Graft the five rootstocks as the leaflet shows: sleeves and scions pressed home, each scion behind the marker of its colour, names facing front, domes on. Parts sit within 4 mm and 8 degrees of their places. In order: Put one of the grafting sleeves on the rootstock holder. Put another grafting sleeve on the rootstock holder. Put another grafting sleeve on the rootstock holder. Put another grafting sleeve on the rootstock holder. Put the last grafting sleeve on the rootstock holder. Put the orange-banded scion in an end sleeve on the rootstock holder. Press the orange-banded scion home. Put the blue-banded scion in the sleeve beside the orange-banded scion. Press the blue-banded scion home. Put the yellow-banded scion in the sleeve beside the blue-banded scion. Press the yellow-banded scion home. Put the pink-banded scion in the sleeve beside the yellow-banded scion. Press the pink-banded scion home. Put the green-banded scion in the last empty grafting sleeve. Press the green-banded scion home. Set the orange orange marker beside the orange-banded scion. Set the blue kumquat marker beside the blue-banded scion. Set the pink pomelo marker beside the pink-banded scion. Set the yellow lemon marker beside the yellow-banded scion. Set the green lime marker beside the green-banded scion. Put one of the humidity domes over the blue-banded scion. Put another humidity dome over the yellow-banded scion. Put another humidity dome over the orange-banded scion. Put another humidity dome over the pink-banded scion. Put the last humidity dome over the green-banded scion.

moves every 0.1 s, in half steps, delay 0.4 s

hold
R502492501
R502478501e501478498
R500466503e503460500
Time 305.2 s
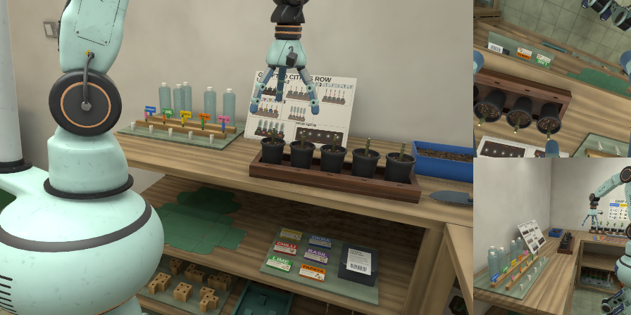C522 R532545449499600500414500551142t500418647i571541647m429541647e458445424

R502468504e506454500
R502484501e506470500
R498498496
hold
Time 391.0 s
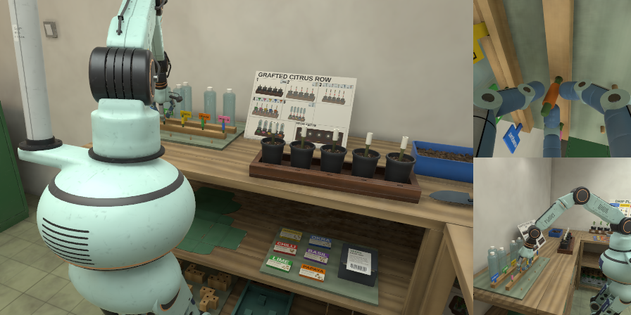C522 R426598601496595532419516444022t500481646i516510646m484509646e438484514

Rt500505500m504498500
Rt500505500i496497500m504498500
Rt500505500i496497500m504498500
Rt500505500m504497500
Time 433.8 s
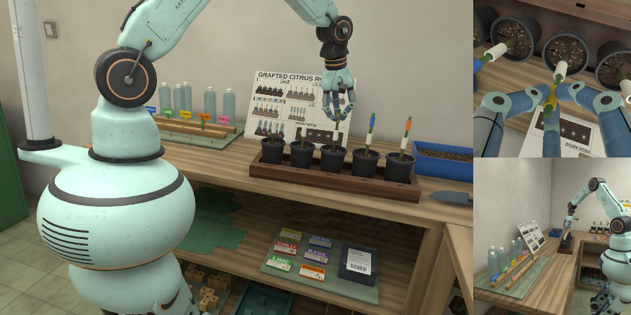C522 R582564496521597509419512558008t500489647i510506646m489506646e501458462

Rt500504498i495497497m505497497
Rt500499500i500499500m500499500
Rt500498500i502501500m498501500
Rt500496500i503502500m496502500
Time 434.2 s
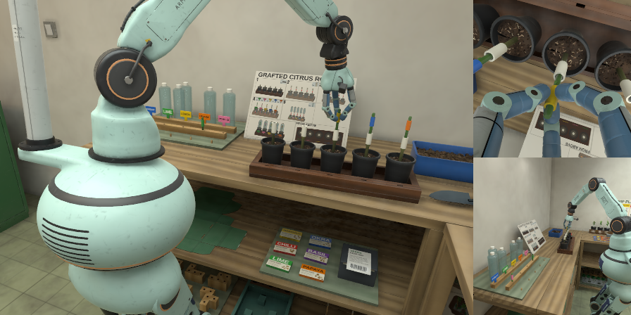C522 R582564496521597509419512558008t500489647i511506646m489506646e501458462

Rt500494500i505503500m496503500
Ri505503501m496503500
Ri502501501m498502500
Rm500501500
R500494500
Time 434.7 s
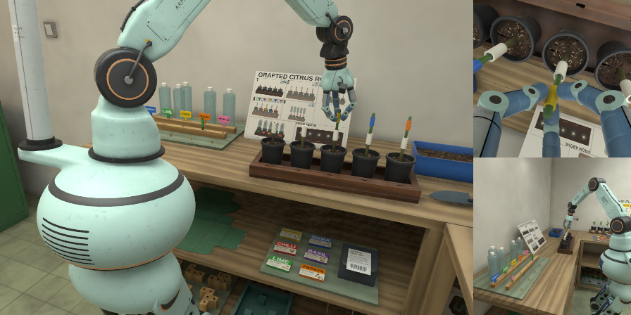C522 R582564496521597509419512558015t500485647i514508646m486507646e501458462

R500484500
R498472499
R498464499
R498466499t500503499i497499499m502499499
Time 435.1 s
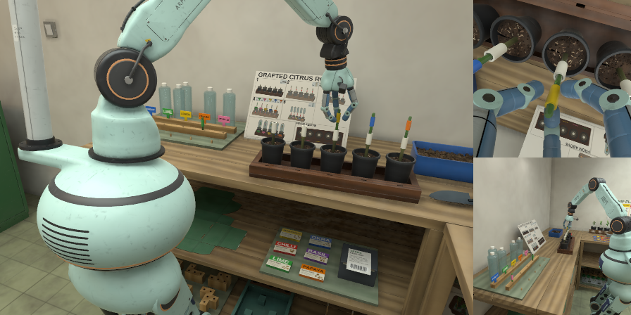C522 R582564496521597509419512558021t500481647i516509647m484509646e501458462

R498472496t500506498i493496497m507496497
R500482497t500503499i497498499m503498499
Rt500505498i493496497m506496497
R500500500t500498501i503502502m498501502
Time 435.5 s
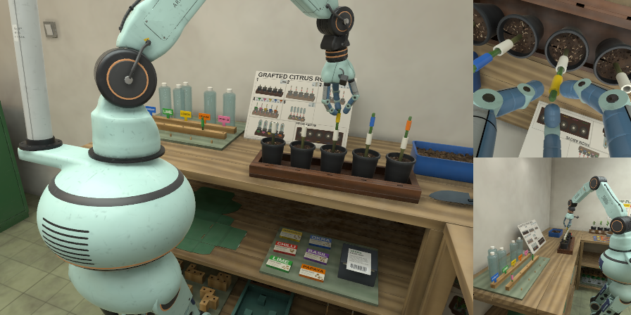C522 R582557495521597509419512558020t500482647i515509647m484509646e498456460

Rt500502501i499499502m501500502
Ri500500502
Rt500504501i497498501m503498501
Rt500505500i495497500m504497500
Rt500505500m504497500
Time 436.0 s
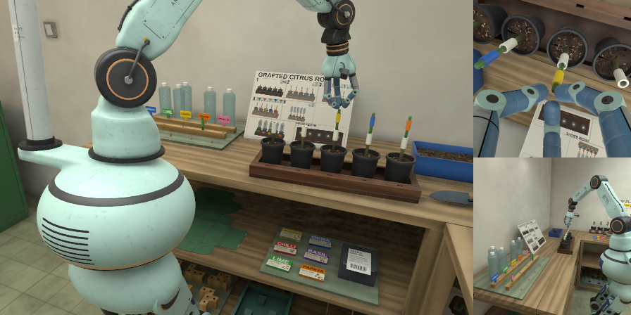C522 R582555495521597509419512558012t500486646i512507646m488507646e497455460

Rt500505500i495497500m505497500
Rt500505500i496498500m505497500
R500504500t500503498i495497497m504498497
R500510500t500505497i493496496m507496496
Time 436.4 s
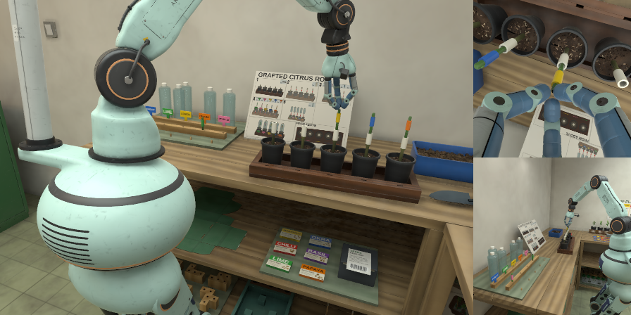C522 R582555495521597509419512558002t500491647i508504647m492505647e497455460

R500516500t500506497i492495496
R500518500i493496497
R500518500
R500522500
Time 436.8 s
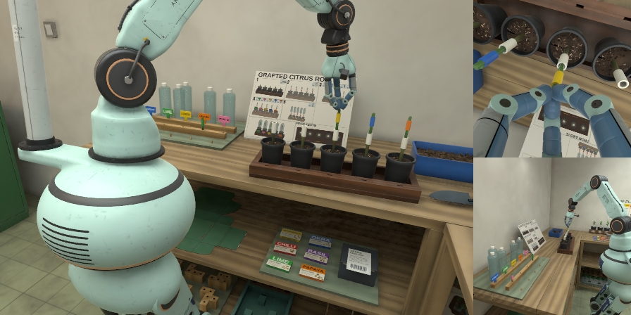C522 R582556495521597509419512558000t500492647i506504647m493504647e497455460

R500522500t500508496i491496495m510497496
R498522499
hold
hold
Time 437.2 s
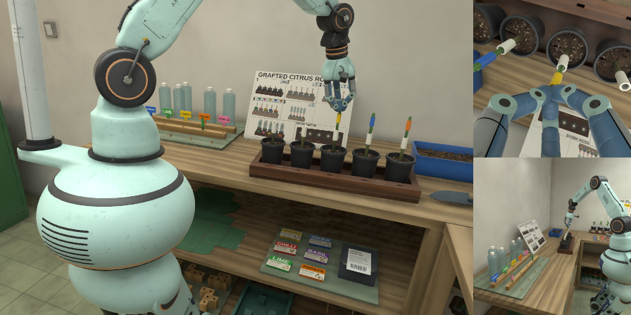C522 R582557495522597510419512558000t500493647i505502647m493501646e498455460

hold
R500506500
R500490500
R497468503
R488450508499496502500
R467444519499492502500t500502498i496498497m504499497
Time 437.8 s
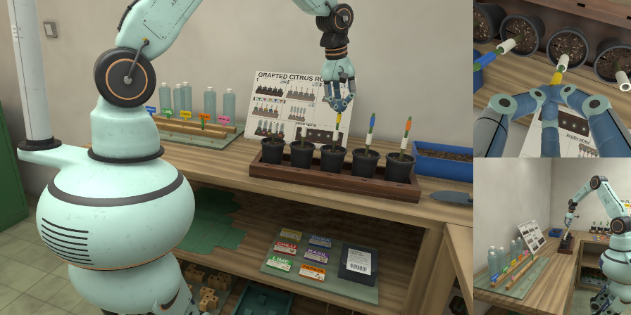C522 R582557495522597510419512558000t500492647i505501647m493501646e498455460

R448446532500492503500t500493499i506504498m495504499
R428456544500490503500t500486500i512507499m488507500
R417466550499486502500t500487500i513507500m488508500
R412478556499484502500
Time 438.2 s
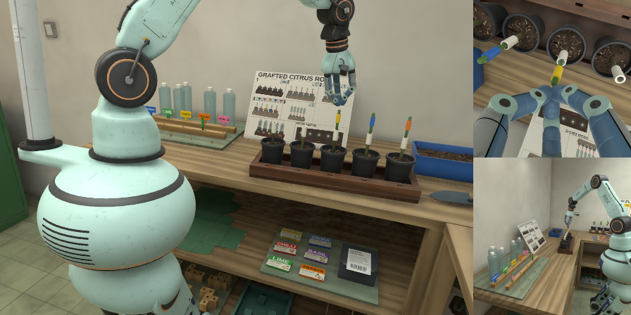C522 R580549496520597509418512556000t500493647i506503648m493503647e493452459

R409488556500484503500
R409498556500484503500m498501500
R409504556500482503500
R409510559500480503500
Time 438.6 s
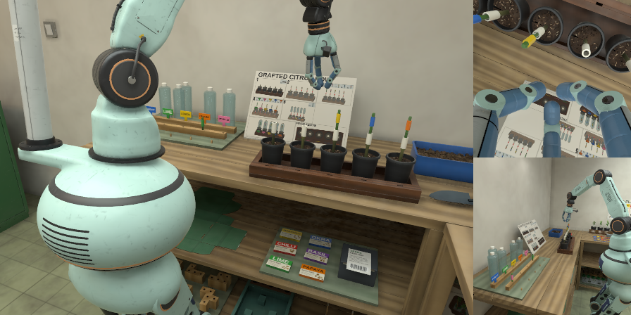C522 R564540506519598511413511549022t500480647i516509647m484509646e481445460

R411514558500480503500
R409518556502478504500
R409520556502478504500
R409520556502478501500
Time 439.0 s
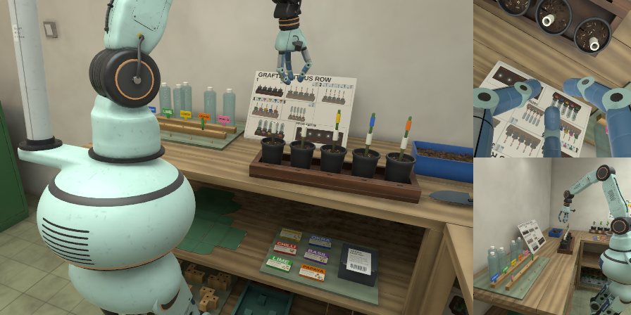C522 R543540518516598513408511537028t500478647i519511647m481511646e472442460

R411520558502478501500
R412522556503478503500
R413522555503478503500
R410520555503476503500
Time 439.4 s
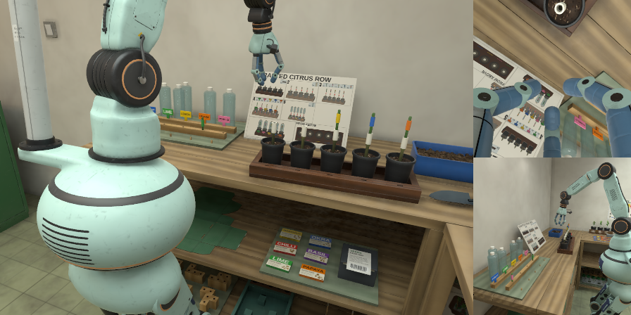C522 R523544530513598515403509522028t500478647i519511647m481511646e466441463

R408520555502476501500
R408520555502476501500
R409518556503476503500
R410514555504476501500
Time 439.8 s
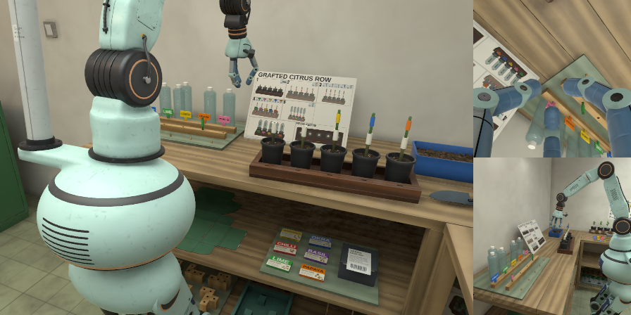C522 R504549542509598518401509505028t500478647i519511647m481511646e462442467

R410514555504478501500
R408514558504478501500
R409516556504476501500
R409516556504476501500
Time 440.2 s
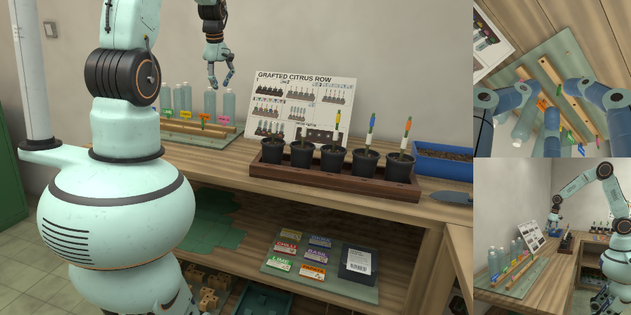C522 R483553554506598520401508487028t500478647i519511647m481511646e458444473

R410516555503478500500
R409518556503478500500
R410522555504480501500
R412526556504480501500
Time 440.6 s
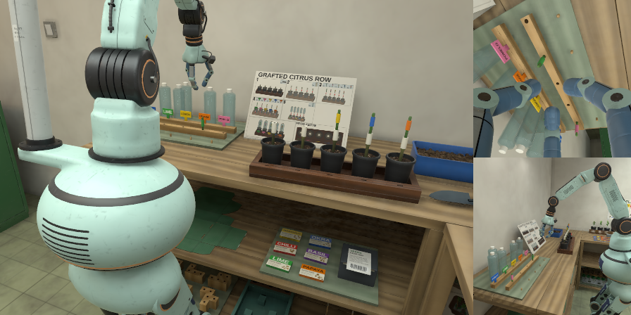C522 R463556566502597523405509470028t500478647i519511647m481511646e453448481

R415530556506482500500
R416534557506482500500
R416538557506482500500
R420542555504484501500
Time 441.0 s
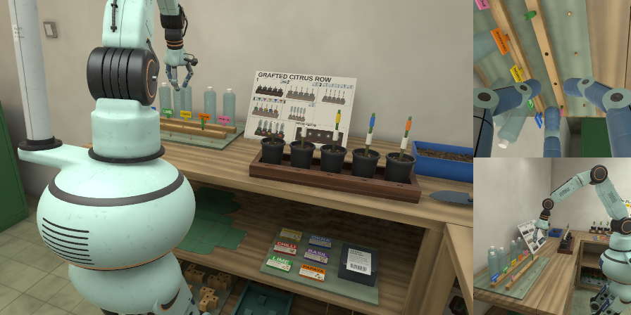C522 R443560578499597525411510456028t500478647i519511647m481511646e446454490

R425546554504486501500
R427552554504486498500
R434552549504488498500
R449550541504492501500
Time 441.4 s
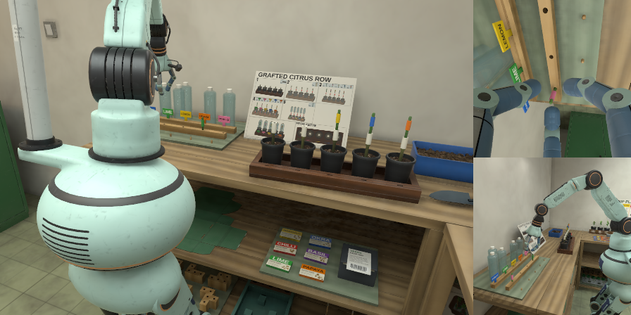C522 R425568591496596528418513444028t500478647i519511647m481511646e438465501

R464546532504494501500
R480536523503496500500
R490528515502496501500
R496516507
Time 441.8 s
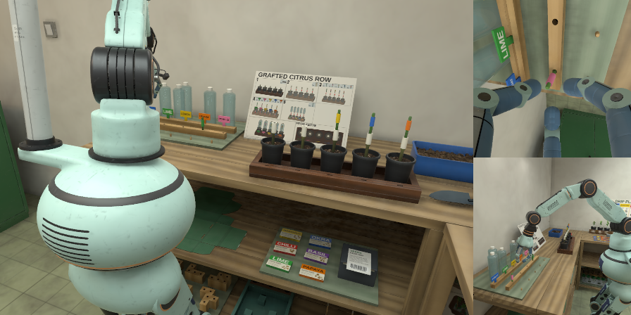C522 R409579602494596529424514437028t500478647i519511647m481511646e431479510

hold
hold
R499510504t500501500i498500499
R496522510t500504498i494497497m504497498
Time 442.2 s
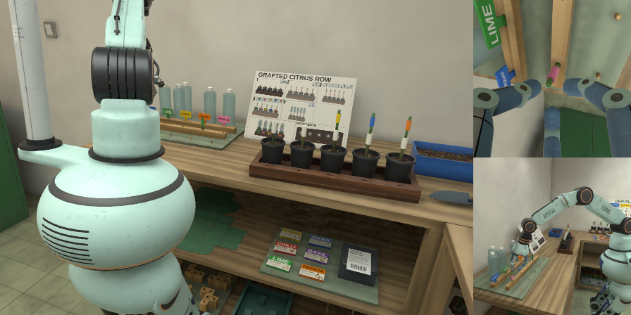C522 R405586606492595530426515435028t500478647i519511647m481511646e429485514

R497532513t500502500i498499500m502499500
R497536513t500503499i496498499m504498499
R498536506t500505498i494497497m506497497
R499530504t500499501i501501501m500500501
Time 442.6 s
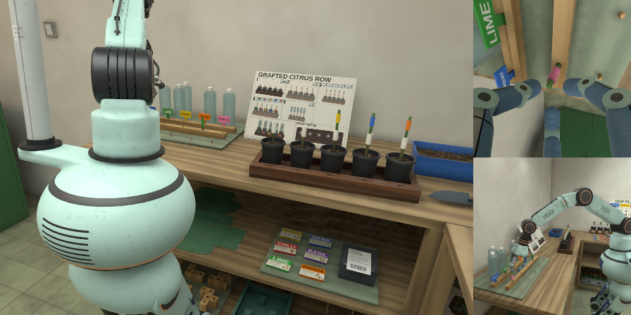C522 R405588607492595530426515435027t500479647i519511647m481511646e429488515

R500522503t500498501
R500516500
hold
R500502500i501500500
